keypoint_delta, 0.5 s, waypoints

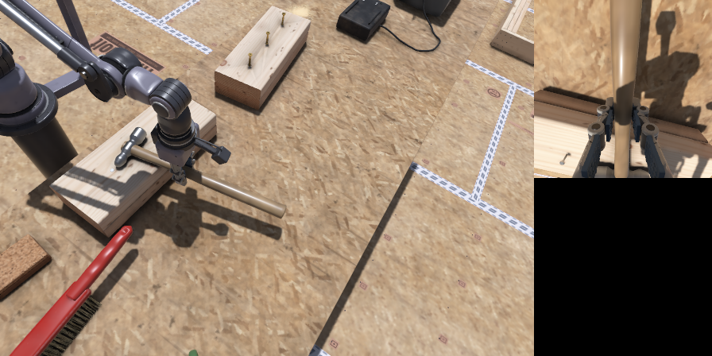R -111 632 396, -2 100 7, -35 6 -93, 22. Camera 707, 9 85 53, 99 -11 0

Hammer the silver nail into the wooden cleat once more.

R509486527476503431492492471
